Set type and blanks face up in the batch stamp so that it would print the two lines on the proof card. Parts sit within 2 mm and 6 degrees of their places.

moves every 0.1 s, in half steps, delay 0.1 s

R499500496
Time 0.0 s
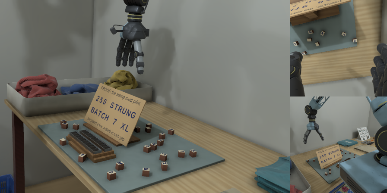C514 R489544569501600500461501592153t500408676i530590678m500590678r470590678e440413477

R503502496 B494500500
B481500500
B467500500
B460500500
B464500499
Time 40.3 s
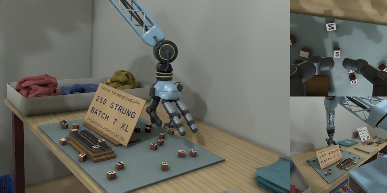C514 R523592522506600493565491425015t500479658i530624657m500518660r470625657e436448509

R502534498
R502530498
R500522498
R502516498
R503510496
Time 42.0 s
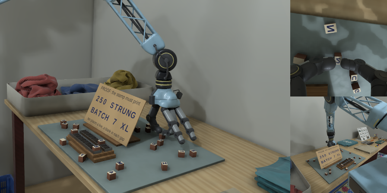C514 R523600522506600493565491425008t500482658i530622659m500513660r470623659e439452510

Ri500492506r500492506
Ri500492506
Ri500492505r500497502
R500498498i500492505r500496502
R500488498500496500500
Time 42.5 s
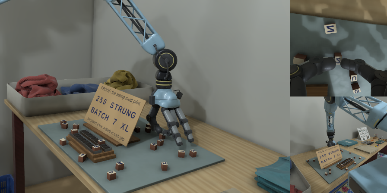C514 R523600522506600493565491425008t500483658i530610668m500514660r470612667e439452510

R502466498500486500500r500495503
R500444500500474500500r500495503
R496414497500452502500
R489390492500432502500
R481384481502422502500
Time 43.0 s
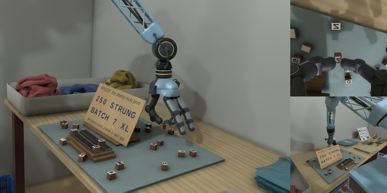C514 R523587522508600494579490440008t500483658i530605671m500514660r470606671e435443505

R470394471502416502500
R462414460499414504500e435422460
R451430450499414504500
R446446441499416504500
R447460433499418504500
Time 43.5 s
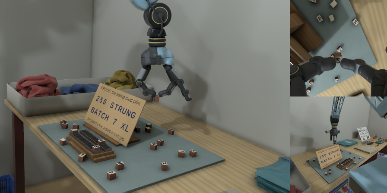C514 R513560515509600501599491513008t500483658i530605671m500514660r470605671e425419483

R446476431499418504500
R444494431499420504500
R444504431499420504500
R443514433500422502500
R439520436498422502500
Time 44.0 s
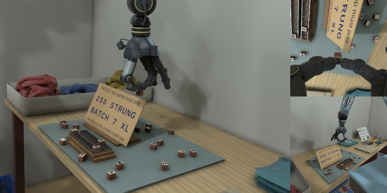C514 R498554497506600506562492578008t500483658i530605671m500514660r470605671e417407461

R435530438497420504500
R436544440497418504500
R442562443500418502500
R453588448500416502500
R467606461500420502500
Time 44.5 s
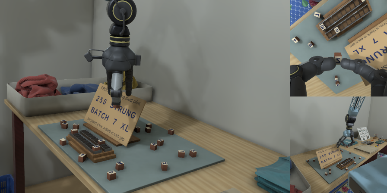C514 R480563482501600506492494599008t500483658i530605671m500514660r470605671e416405446

R485602478498436502500
R498580490498456500500e542532555
R503558496500472500500e525520564
R507542497500482500500
R506524499
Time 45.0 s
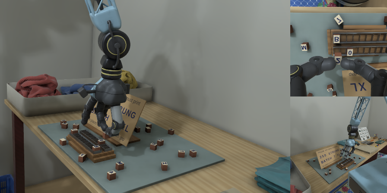C514 R476585476497600505443494582008t500483658i530605671m500514660r470605671e433416440

R502512498
hold
R503506496
hold
hold
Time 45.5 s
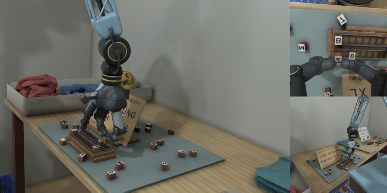C514 R476589476497600505440494580008t500483658i530605671m500514660r470605671e436418441

hold
hold
hold
R502502498
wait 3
R502506498
R504508499
R504510499
R502512498
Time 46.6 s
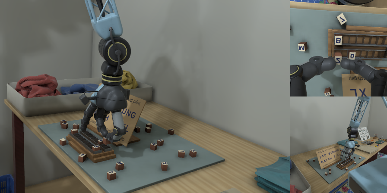C514 R476589476497600505440494580008t500483658i530605671m500514660r470605671e436418441

R500514498
R502516498
R502516498
R502516498
R500514498
